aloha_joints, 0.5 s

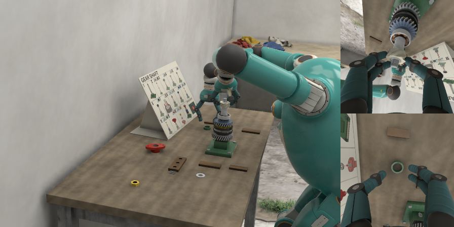R joints 95 69 -75 106 -92 80 48, 497 -217 51, 1 1 -100, -98 -18 -1, 48, tips 0 -33 145, 12 32 147, -12 32 147. L joints 135 72 -99 133 -77 35 114, 386 4 214, 12 -60 -79, 90 41 -18, 31, tips 0 24 145, 12 -28 147, -12 -20 145. Torso joints 410. Camera 60 1807 766, 28 -91 -32, -95 -30 3
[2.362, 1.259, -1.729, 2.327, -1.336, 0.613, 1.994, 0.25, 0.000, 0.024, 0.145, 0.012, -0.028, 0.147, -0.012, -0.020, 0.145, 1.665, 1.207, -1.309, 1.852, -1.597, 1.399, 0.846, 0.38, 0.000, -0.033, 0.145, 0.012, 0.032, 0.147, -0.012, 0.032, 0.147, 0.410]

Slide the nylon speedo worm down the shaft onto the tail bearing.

[2.314, 1.219, -1.808, 2.343, -1.508, 0.534, 2.086, 0.13, 0.000, 0.015, 0.142, 0.012, -0.016, 0.144, -0.012, -0.019, 0.145, 1.664, 1.206, -1.309, 1.851, -1.598, 1.398, 0.845, 0.38, 0.000, -0.033, 0.146, 0.012, 0.032, 0.147, -0.012, 0.032, 0.147, 0.411]
